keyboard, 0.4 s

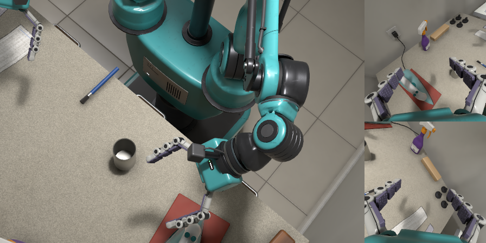R -298 977 505, -19 64 -74, -94 -34 -5, 116. L 45 919 202, -72 65 -23, -31 -1 95, 116. Camera 2080, 9 93 35, 100 -10 0

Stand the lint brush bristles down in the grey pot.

R> f3 L> f2
